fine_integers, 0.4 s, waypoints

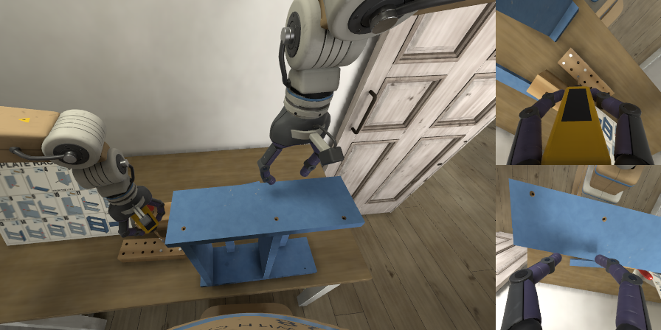R 335 -89 404, 0 0 -100, -25 97 0, 52, tips 0 -35 146, 0 34 147. L 347 260 185, -1 -1 -100, -75 66 0, 35, tips 0 25 145, 0 -26 146. Base. Camera 95 -1 706, 66 -2 -75, -4 -100 0
33528,-8856,40435,-3920,31168,15,5237,0,-3474,14601,0,3423,14651,34696,25963,18511,12827,-28531,100,3456,0,2480,14537,0,-2636,14602,0,0,0

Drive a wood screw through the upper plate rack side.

33531,-8896,40437,-3910,31172,-34,5244,0,-3491,14634,0,3386,14646,34696,25963,17911,12837,-28547,102,1959,0,-1273,12560,0,2570,11305,19,-51,-3
